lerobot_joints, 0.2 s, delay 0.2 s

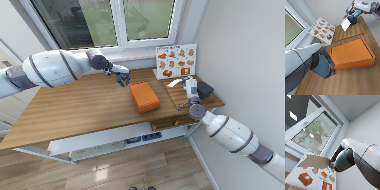R joints 27 54 -34 117 111 46 -68, 716 -299 182, 95 -1 -31, 31 -2 95, 0, tips 21 48 153, 26 64 155, 9 55 81. L joints 96 54 -84 110 77 -52 9, 686 128 167, 0 -1 -100, -66 75 -1, 0, tips 21 -44 153, 25 -72 155, 9 -54 93. Torso joints 512. Base. Head 0 48. Camera 171 0 622, 67 0 -74, 0 -100 0
{"right_j1.pos": 27.2, "right_j2.pos": 54.1, "right_j3.pos": -33.8, "right_j4.pos": 117.0, "right_j5.pos": 110.7, "right_j6.pos": 46.1, "right_j7.pos": -67.9, "right_grip.pos": 0, "right_thumb_x.pos": 21.3, "right_thumb_y.pos": 48.2, "right_thumb_z.pos": 153.1, "right_index_x.pos": 25.6, "right_index_y.pos": 64.3, "right_index_z.pos": 155.1, "right_middle_x.pos": 8.8, "right_middle_y.pos": 55.0, "right_middle_z.pos": 80.9, "left_j1.pos": 96.2, "left_j2.pos": 54.0, "left_j3.pos": -83.9, "left_j4.pos": 110.2, "left_j5.pos": 76.9, "left_j6.pos": -51.7, "left_j7.pos": 9.2, "left_grip.pos": 0, "left_thumb_x.pos": 21.2, "left_thumb_y.pos": -44.2, "left_thumb_z.pos": 153.4, "left_index_x.pos": 24.6, "left_index_y.pos": -71.9, "left_index_z.pos": 154.9, "left_middle_x.pos": 8.6, "left_middle_y.pos": -54.1, "left_middle_z.pos": 92.8, "t1.pos": 512.4, "forward.pos": 0.0, "left.pos": 0.0, "turn_left.pos": 0.0, "pan.pos": 0.0, "tilt.pos": 48.1}

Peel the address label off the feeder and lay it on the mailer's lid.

{"right_j1.pos": 29.7, "right_j2.pos": 42.6, "right_j3.pos": -38.1, "right_j4.pos": 120.0, "right_j5.pos": 114.7, "right_j6.pos": 52.3, "right_j7.pos": -80.0, "right_grip.pos": 0, "right_thumb_x.pos": 24.8, "right_thumb_y.pos": 54.0, "right_thumb_z.pos": 151.4, "right_index_x.pos": 25.2, "right_index_y.pos": 60.1, "right_index_z.pos": 153.6, "right_middle_x.pos": 8.8, "right_middle_y.pos": 55.0, "right_middle_z.pos": 81.5, "left_j1.pos": 96.3, "left_j2.pos": 54.0, "left_j3.pos": -83.8, "left_j4.pos": 110.3, "left_j5.pos": 76.9, "left_j6.pos": -51.7, "left_j7.pos": 9.2, "left_grip.pos": 0, "left_thumb_x.pos": 21.3, "left_thumb_y.pos": -43.8, "left_thumb_z.pos": 153.2, "left_index_x.pos": 24.6, "left_index_y.pos": -71.9, "left_index_z.pos": 154.9, "left_middle_x.pos": 8.6, "left_middle_y.pos": -54.1, "left_middle_z.pos": 92.9, "t1.pos": 511.7, "forward.pos": 0.0, "left.pos": 0.1, "turn_left.pos": 0.0, "pan.pos": 0.0, "tilt.pos": 48.1}
